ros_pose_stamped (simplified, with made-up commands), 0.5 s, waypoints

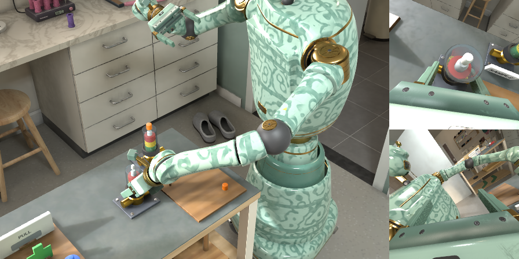R 387 -148 364, -33 94 -7, 87 28 -40, 110. L 683 181 64, 32 -58 -75, -88 -48 0, 69. Camera 939 1281 1141, -30 -73 -61, -92 38 -1
right_pose: {position: {x: 0.3870, y: -0.1477, z: 0.3639}, orientation: {x: -0.537, y: -0.496, z: -0.272, w: 0.626}}
right_gripper: {position: 0.1100}
left_pose: {position: {x: 0.6831, y: 0.1806, z: 0.0645}, orientation: {x: 0.804, y: -0.477, z: 0.306, w: 0.179}}
left_gripper: {position: 0.0694}

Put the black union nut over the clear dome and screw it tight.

right_pose: {position: {x: 0.3867, y: -0.1481, z: 0.3640}, orientation: {x: -0.536, y: -0.496, z: -0.272, w: 0.626}}
left_pose: {position: {x: 0.6810, y: 0.1790, z: 0.0643}, orientation: {x: 0.907, y: -0.222, z: 0.347, w: 0.085}}
